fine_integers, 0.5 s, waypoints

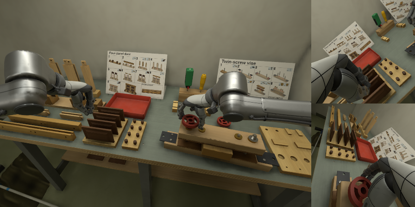R 594 -158 972, 0 -1 -100, 75 66 -1, 74, tips 11 7 134, 26 97 136, 6 97 135, -12 46 61. L 573 240 1053, 0 0 -100, -94 34 0, 0, tips 18 -45 134, 26 -55 135, 6 -53 135, -11 -45 65. Base. Head -1 37. Camera 142 -2 1413, 79 -2 -61, -2 -100 0
59443,-15830,97193,12869,28593,-197,7383,1138,661,13394,2564,9662,13564,642,9665,13523,-1152,4598,6056,57298,23952,105315,18015,-25731,-7,0,1764,-4480,13359,2565,-5520,13530,617,-5313,13479,-1104,-4484,6530,0,0,0,-225,6500

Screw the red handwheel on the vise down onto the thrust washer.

59528,-15851,97392,-2555,31357,39,7441,1165,524,13396,2569,9575,13565,644,9672,13511,-1030,4303,6987,57302,23972,105285,18013,-25727,-18,0,1796,-4774,13259,2513,-5339,13440,614,-5318,13431,-1104,-4509,6534,7,-6,-8,-247,6497
